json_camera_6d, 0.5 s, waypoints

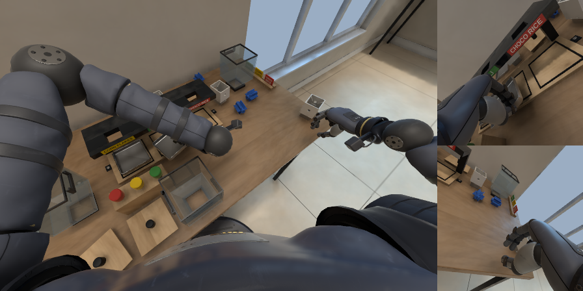R 348 -55 565, -8 30 95, -31 -91 26, 16, tips 15 31 124, 24 63 126, 7 62 125, -10 40 66, -22 39 59. L -111 -9 575, -28 45 85, 62 76 -20, 0, tips 15 -42 123, 21 -54 125, 6 -53 125, -10 -43 56, -22 -42 51. Base. Camera 1305, 0 -52 -85
{"right": {"position": [0.348, -0.055, 0.565], "rotation": [-0.946, 0.276, -0.171, -0.314, -0.913, 0.260], "gripper": 0.016, "thumb": [0.015, 0.031, 0.124], "index": [0.024, 0.063, 0.126], "middle": [0.007, 0.062, 0.125], "ring": [-0.010, 0.040, 0.066], "little": [-0.022, 0.039, 0.059]}, "left": {"position": [-0.111, -0.009, 0.575], "rotation": [0.736, -0.468, 0.490, 0.617, 0.761, -0.199], "gripper": 0.000, "thumb": [0.015, -0.042, 0.123], "index": [0.021, -0.054, 0.125], "middle": [0.006, -0.053, 0.125], "ring": [-0.010, -0.043, 0.056], "little": [-0.022, -0.042, 0.051]}, "base": [0.000, 0.000, 0.000]}

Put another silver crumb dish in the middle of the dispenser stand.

{"right": {"position": [0.348, -0.055, 0.565], "rotation": [-0.946, 0.277, -0.171, -0.314, -0.913, 0.261], "gripper": 0.016, "thumb": [0.015, 0.031, 0.124], "index": [0.024, 0.063, 0.126], "middle": [0.007, 0.062, 0.125], "ring": [-0.010, 0.040, 0.066], "little": [-0.022, 0.040, 0.059]}, "left": {"position": [-0.140, -0.029, 0.616], "rotation": [0.738, -0.468, 0.486, 0.615, 0.762, -0.201], "gripper": 0.000, "thumb": [0.015, -0.072, 0.107], "index": [0.019, -0.033, 0.115], "middle": [0.004, -0.032, 0.112], "ring": [-0.011, -0.042, 0.056], "little": [-0.022, -0.042, 0.051]}, "base": [0.000, 0.000, 0.000]}
